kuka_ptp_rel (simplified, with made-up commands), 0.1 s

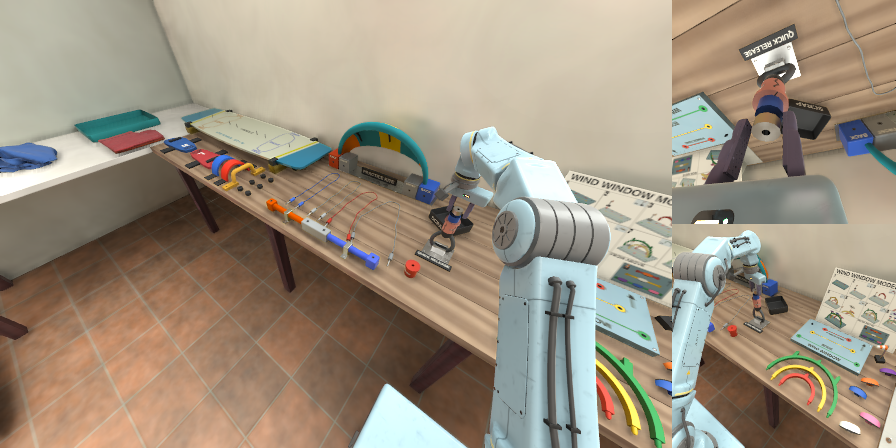R joints -25 47 0 54 -29 96 4, 646 271 1018, -1 0 -100, 14 99 0, 38. Torso joints 467. Base. Camera 6 234 1459, 58 44 -69, 60 -80 0

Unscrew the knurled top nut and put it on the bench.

PTP_REL {A1 -0.65, A2 0.60, A3 -2.59, A4 -1.09, A5 1.89, A6 0.75, A7 10.54}
